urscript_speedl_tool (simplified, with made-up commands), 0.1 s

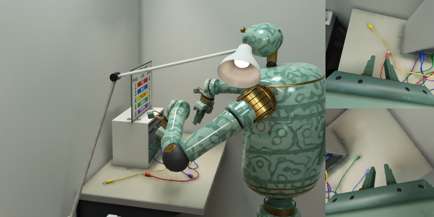R 179 585 2060, -32 92 24, 61 1 79, 26. L -37 581 1600, -48 86 14, 30 1 95, 27. Base. Camera 1534, 0 24 97, 100 0 0

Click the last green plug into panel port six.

right: speedl(in_tool([0.087, -0.109, 0.054, -0.39, -0.64, 1.05]), a=5)
right: rq_move(196)
left: speedl(in_tool([0.000, 0.000, 0.000, 0.00, 0.00, 0.00]), a=5)
left: rq_move(192)
set_base([0.000, 0.000, 0.00])
